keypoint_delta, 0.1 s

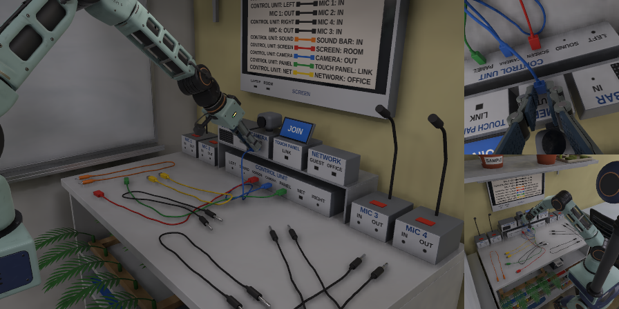R 57 347 1142, 54 73 43, -63 0 78, 16. Base. Camera 1309, 0 32 95, 100 0 0

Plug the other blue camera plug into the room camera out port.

R500500500513500484487500516 B500500500
